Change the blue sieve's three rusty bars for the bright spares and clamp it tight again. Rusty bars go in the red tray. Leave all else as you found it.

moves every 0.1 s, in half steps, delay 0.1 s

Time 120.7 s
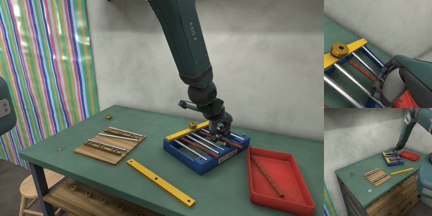C521 R550588399505600502580494560000t517536607i519556608m507544564e487464349

hold
hold
R500476500
R501452498
R505434491500504503500
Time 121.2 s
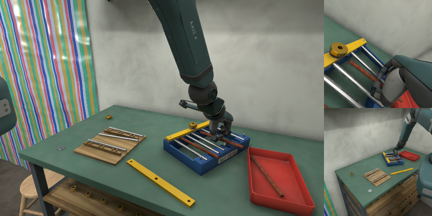C521 R550587399505600502580495560000t517536607i519556608m507544563e486462349

R511436480501508506500
R526454462501518511500
R540476442502528517500
R546492432503532518500
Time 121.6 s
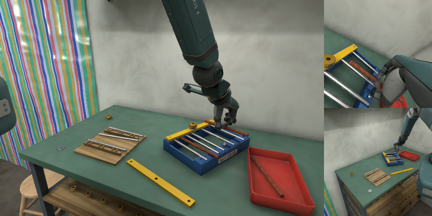C521 R552575395502600502584497555000t517536607i519556608m507544563e485453345

R547498430503534518500
R547500430503534518500
R547500430503534518500
R546500429503534518500
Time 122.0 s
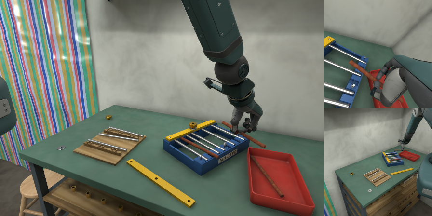C521 R561574381489599506594508534000t517536607i519556608m507544563e489454337

R546502429504534517500
R546510429503532515500
R542524433503530515500
R528544456502520510500
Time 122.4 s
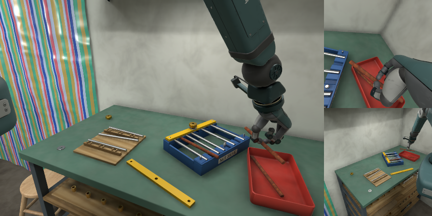C521 R570575367479597513597520511000t517536607i519556608m507544563e494457330

R511554480
R502538494500502500500
R500514497
hold
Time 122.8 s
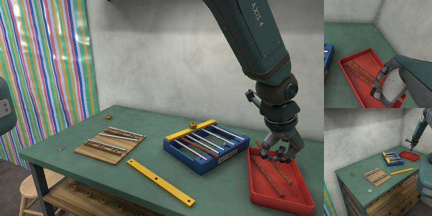C521 R573584362476596516597524502000t517536607i519556608m507544563e498466328

hold
R500522500
R499544502
R499556502
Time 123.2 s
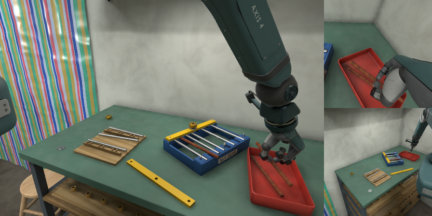C521 R573585362476596516597524502000t517536607i519556608m507544563e498467328

R500550500
R500538500
R500526500
hold
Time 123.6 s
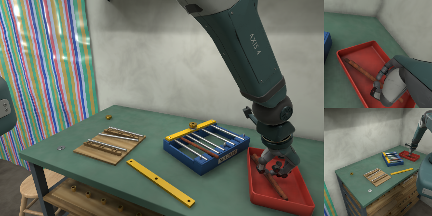C521 R573596362476596516597524502000t517536607i519556608m507544563e500476329

R500504500
hold
hold
Rt501510495i501491495
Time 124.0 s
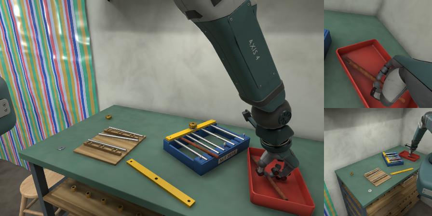C521 R573597362476596516597524502000t517535607i519555607m507544563e500477329

Rt501505498i501496498
Rt500499500i500501500
Rt500497500i500503500
Rt500495500i499505500
Rt500494501i499508500m500499504
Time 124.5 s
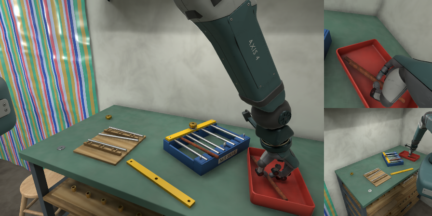C521 R573597362476596516597524502002t517533607i519556607m507544563e500477329

Rt500497500i499508501m500499507
Rt500500499i499506501m500498507
Ri499502501m500500506
R500480500i500499500m500501504
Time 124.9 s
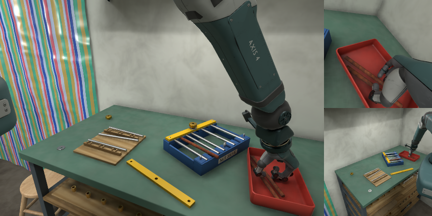C521 R573597362476596516597524502009t517530607i518565608m507543570e500477329

R500450500t500501500m500501503
R497424500i500498500
R492412504500498500500
R474418515498490496500
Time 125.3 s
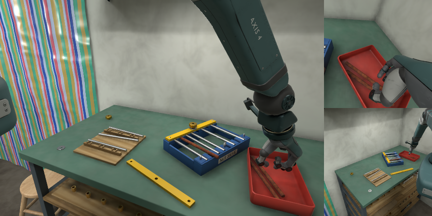C521 R573584362476596516597523502007t517531606i518563608m507544573e498465328

R453434529498482490500t500501500i500498500
R434460542499474486500i500498499
R424480548497468485500i500499500m499500501
R418496552496466483500t500502499i500497499
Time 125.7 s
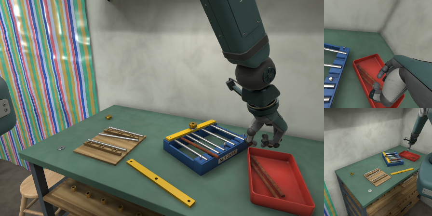C521 R563575368482598512597516516006t517532606i518562608m507544573e493454330

R418500552497466482500t501500500i500499500m500500501
R417500553497466482500t501502499i501497499m500500499
R418500552497468482500t500500501i500501500m500501500
R418502552497468482500i500501500
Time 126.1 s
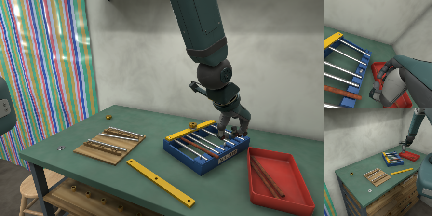C521 R547574378493600506592504539003t518533606i518560607m506543574e486447337

R421508549498468483500m500500501
R438526537497476487500
R462548523498486493500
R485544511500494497500
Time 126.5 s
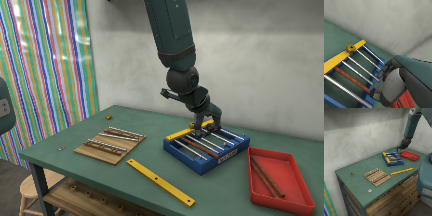C521 R533578385503600504583495556004t518533607i518561607m506544574e481445343

R495522506
hold
hold
R494514511500498500500
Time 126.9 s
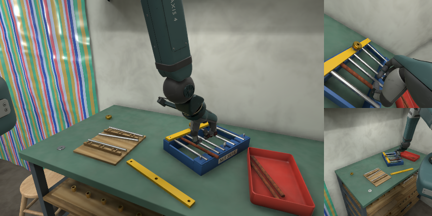C521 R532582387504600504582494557004t518533607i518561607m506544575e482450346

R486528520500496500500
R483532520500494500500
R487528515
R492524509500498500500
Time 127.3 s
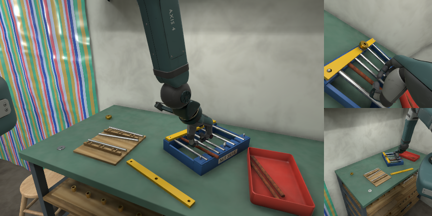C521 R530587390504600504580494560004t518533607i518561607m506544575e482453348

R497520503
R500510500
R500504500
hold
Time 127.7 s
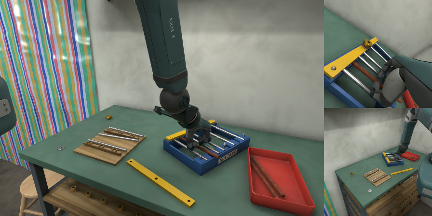C521 R529590390504600504580495560004t518533606i518561607m506544575e483457350

Rt500505500i500495500
hold
Rt500499500
Ri500495500
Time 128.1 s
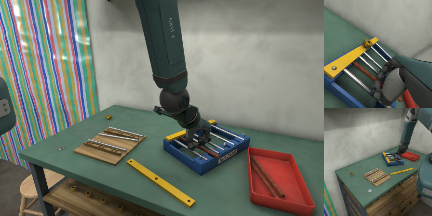C521 R529590390503600504580495560000t517536607i518557608m506543574e483457350

hold
Ri500495500
Rt501503499i501498498m500500499
Rt501508497i501495496m500500497
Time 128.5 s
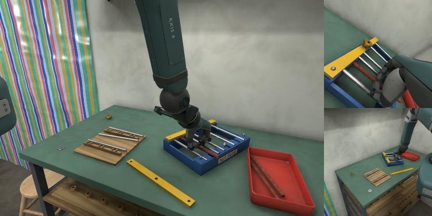C521 R529590391504600504580494560001t517533606i519554608m506543574e483457350

Rt501511495i502492494
Rm500500497
R500500500t501511494i502490494m500500497
R501498498m500500497
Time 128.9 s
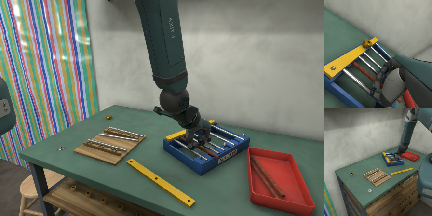C521 R529590391504600504580494560000t518535606i520555608m506544571e483457350

R503496497m500500497
R505494491498500499500
R510494485m500500497
R511496483497500497500
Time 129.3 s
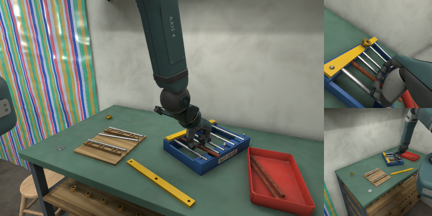C521 R530590389504600504580494560000t518535606i520555608m506544568e483456349

R513494485m500500497
R511490486497500497500
R508490491
Rm500501498
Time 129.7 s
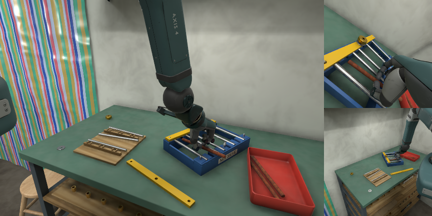C521 R533588386506600502580494560000t518535606i520555608m506544564e484455347

R501498498
hold
hold
R498476499
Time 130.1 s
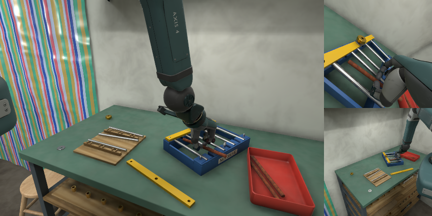C521 R533588386506600502580494560000t518535606i520555608m506545563e484455347

R500452500
R505432497502504501500
R516430490503508503500
R539450475505518507500
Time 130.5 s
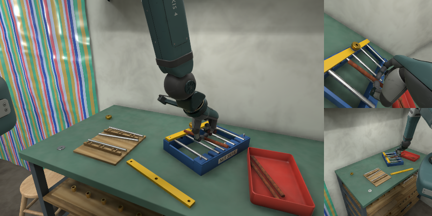C521 R534578385505600502581494559000t518535606i520555608m506545563e482448345

R562474460508530509500
R575490450512536510500
R576496449514536509500
R576500449514536509500
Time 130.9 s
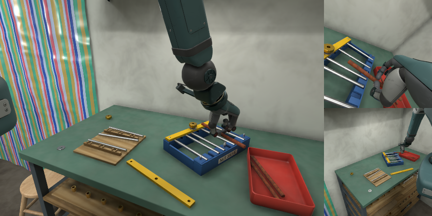C521 R546573378500600509591496541000t518535606i520555608m506545563e483444338

R577500447514536509500
R579498446512534507500
R578500443512534507500
R580504444515534507500
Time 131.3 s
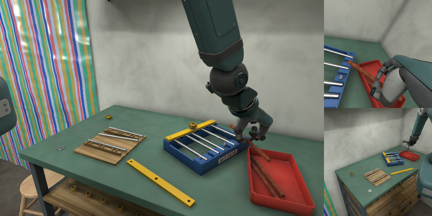C521 R561573368497598518599500517000t518535606i520555608m506545563e489448332

R575516447513534506500
R551536464509522505500
R524550481504510501500
R506538492
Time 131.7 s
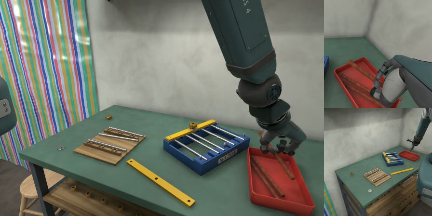C521 R574578360497596526600504497000t518535606i520555608m506545563e495456326

hold
R500500497500500500500
hold
hold
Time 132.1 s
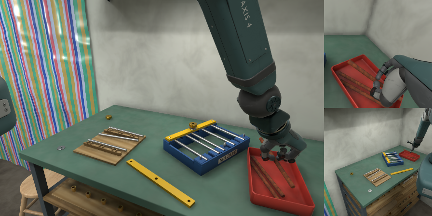C521 R574581359498596527600503496000t518535606i520555608m506545563e497460326

R500520500
R500540500
R500552500
R500548500
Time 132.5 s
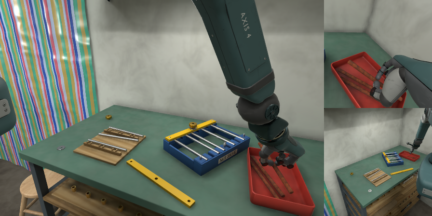C521 R574587359497596527600504496000t518535606i520555608m506545563e498463327

R498544499
R498538499
R500530500
R500522500
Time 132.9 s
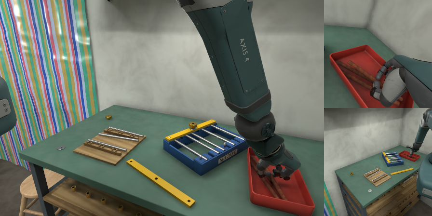C521 R574596359497596527600504496000t518535606i520555608m506545563e500471327

R500512500
hold
Rt502511495
hold
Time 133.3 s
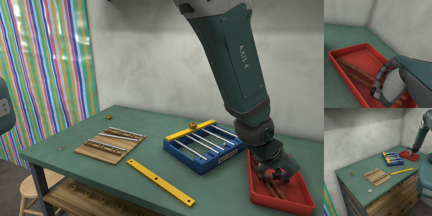C521 R574597359498596527600503496000t518535606i520555608m506545563e500474327

hold
Rt501508496i500493496
Rt500502499i500498499
Rt500499500i500501500
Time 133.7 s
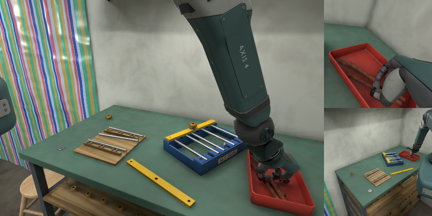C521 R574597359498596527600503497000t518535606i519555608m506545563e500474327

Rt500496501i500504500
Rt500494501i500507500m500500501
Rt500493502i499509501m500499505
Rt500494501i499508501m500500506
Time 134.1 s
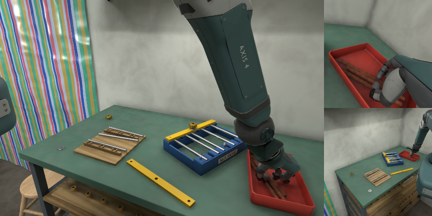C521 R575597359498596527600503496005t518532606i520559607m506545563e500474327

Ri498506501m500500506
R498498499t499497500i498503500m500500506
R498472499m500499505
R498442499i500498500
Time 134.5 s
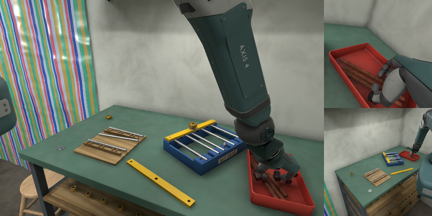C521 R574597359497596527600504496013t518527606i517566608m506544571e500473327

R499416502t500503500i500497500m500500502
R495410503t500504500
R481412510499496502500
R462424521495490503500i500499500
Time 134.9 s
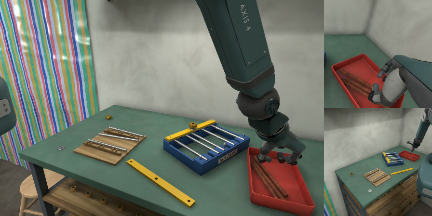C521 R574580359498596527600503497009t517529606i518564608m506543574e497461326

R438450534492482506500
R421476546489478507500t499492500i499508500
R408494551489474507500t498482506i498520507
R402498556488470508500t498479514i497527517
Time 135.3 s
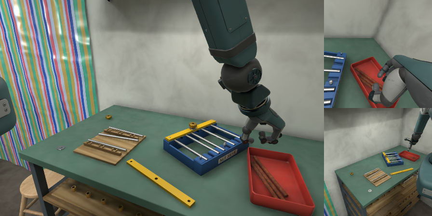C521 R560571366492598521599507509014t517527607i517568608m506544574e490448329

R398500558488468508500t499472517i499534514
R398500558489468507500t501473510
R398500558489468507500t501481503
R398500558486466507500t499491499
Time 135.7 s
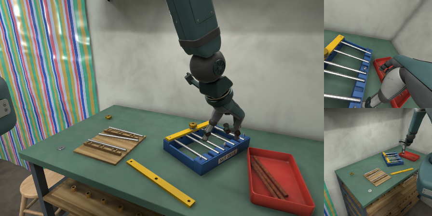C521 R539571377484598509595512530065t516494624i515605624m506544574e483442336

R398500558486464507500t499496499
R398500558488464505500
R399500557489466504500
R399500557489466504500
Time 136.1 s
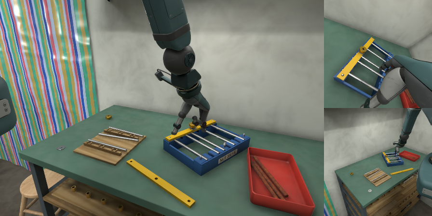C521 R519571387480598496584520551071t515488623i515605624m506544574e475438343

R402500556488464505500
R402500556488464505500
R403500555489464504500
R404500553490464502500
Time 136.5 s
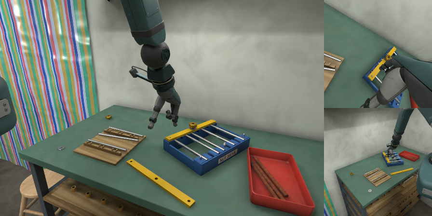C521 R499571397479596482567527569071t515488623i515605624m506544574e466436351

R405500552490464502500
R414506548490466502500
R435526535493476502500
R462542521496486502500
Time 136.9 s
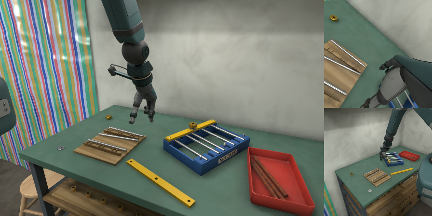C521 R481572407484594471548533581071t515488623i515605624m506544574e457436358

R484532510
hold
R497500500
hold
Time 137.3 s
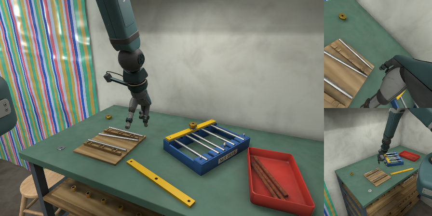C521 R478577408485594469545534583071t515488623i515605624m506544574e456440363

hold
hold
hold
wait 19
R477500512500494500500
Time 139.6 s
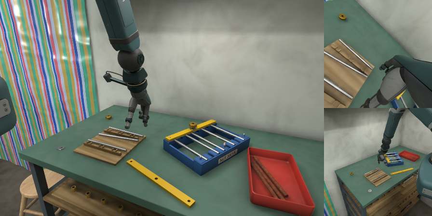C521 R478577408485594470545534583071t515488623i515605624m506544574e456440363

R450500526500486500500
R428500539500480500500
R419500545500480500500
R414500548500478500500
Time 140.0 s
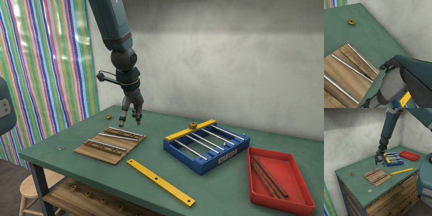C521 R470577413487594468538534586071t515488623i515605624m506544574e451441365

R411500548500478500500
R409500547500478500500
R411500545500480500500
R420500540500482500500
